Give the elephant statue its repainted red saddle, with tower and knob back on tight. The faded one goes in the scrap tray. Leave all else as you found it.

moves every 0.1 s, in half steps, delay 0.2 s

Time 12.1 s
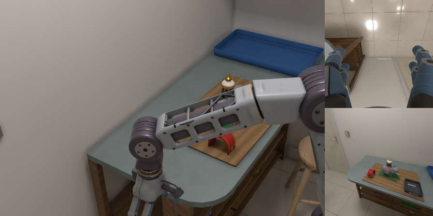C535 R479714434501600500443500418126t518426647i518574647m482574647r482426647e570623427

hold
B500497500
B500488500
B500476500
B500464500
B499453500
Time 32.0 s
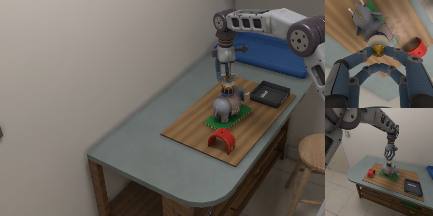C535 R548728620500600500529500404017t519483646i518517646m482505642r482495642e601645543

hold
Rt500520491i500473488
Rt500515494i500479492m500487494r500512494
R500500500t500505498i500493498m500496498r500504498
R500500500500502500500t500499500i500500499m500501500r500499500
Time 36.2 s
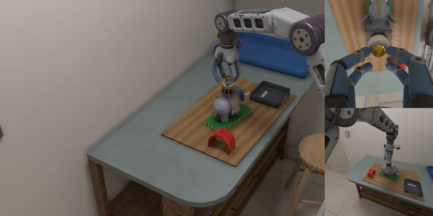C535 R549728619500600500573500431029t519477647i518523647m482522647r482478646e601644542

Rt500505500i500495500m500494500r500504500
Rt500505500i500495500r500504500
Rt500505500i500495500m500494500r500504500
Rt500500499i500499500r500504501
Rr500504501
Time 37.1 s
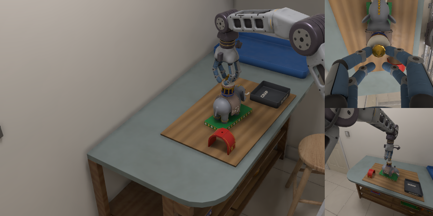C535 R549728619500600500573500431019t519482646i518518647m482510645r482488646e601644542

R501500498500488500500t500520492i500471486r500516492
R505500496500466500500
R509498494500436500500
R513500492500410500500
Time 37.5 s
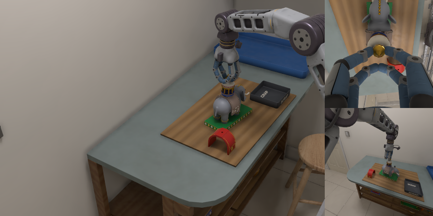C535 R549728618500600500577500437017t519484646i518517647m482504642r482493642e602644542

R516500495500394500500
R518500499500388500500
R518500503500386500500
R517500508500386500500
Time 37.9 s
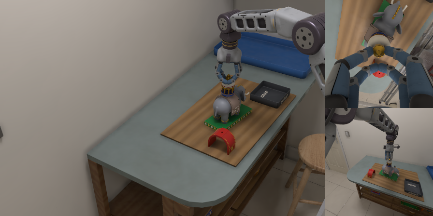C535 R552728617500600500600500499017t519484646i518517647m482504642r482493643e604642540

R516500509500386500500
R513500512501386498500
R509498514501386498500t500519492i500472487r500515493
R505498516500386500500m500486493
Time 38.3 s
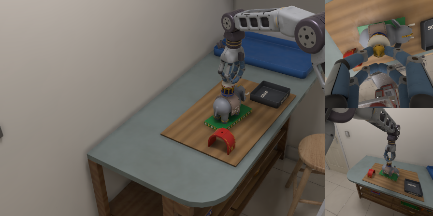C535 R555728619500600500568500574017t519484646i518517647m482504642r482493643e605642541

R502500517500386500500
R498500519500386500500
R494498518501386498500t499517492i500474488m500487493r500513493
R491500516500386500500i500475488
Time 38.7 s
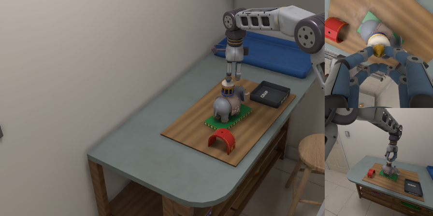C535 R556728622500600500490500600017t519484646i518517647m482504643r482493643e605644544

R488500513500386500500t499517493i500476489m500488494r500511494
R486500512500386500500t500516493
R484498508502386501500t500517493i500475488m500487493r500512494
R482498504502386501500
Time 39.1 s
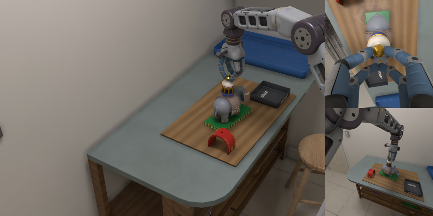C535 R555728625500600500419501559017t518484646i518517647m482504643r482493643e603646546

R483500500501388498500
R482500497501388498500
R483498492500386500500
R486498489500386500500
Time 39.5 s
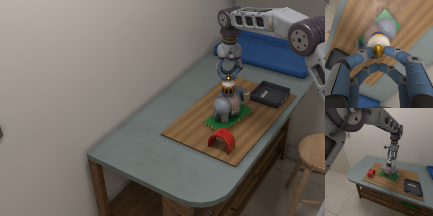C535 R551728626500600501402501480017t518483647i518517647m482504643r482493643e601648547

R487500488500386500500
R489500484500386500500
R493498482500386500500
R499498482500386500500t500517493i500476489m500488494
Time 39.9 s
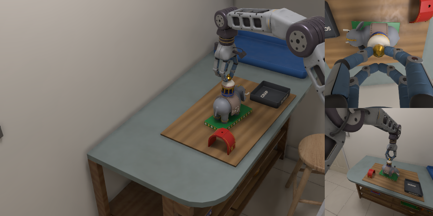C535 R548728624500600500449500414017t518483647i518517647m482504643r482493643e600647546

R500500483501400498500
R502500487501422498500
R503500492498450499500
R502500497498478499500
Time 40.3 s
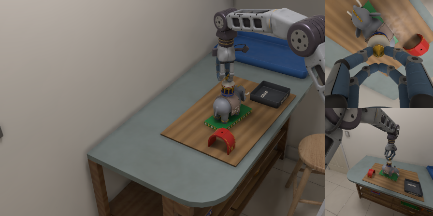C535 R547728621500600501524501403017t519483647i518517647m482504643r482493643e601645543

hold
hold
Rt500513495i500482493m500491496r500508496
R500500500500502500500t500504499i500494498m500497499r500503499
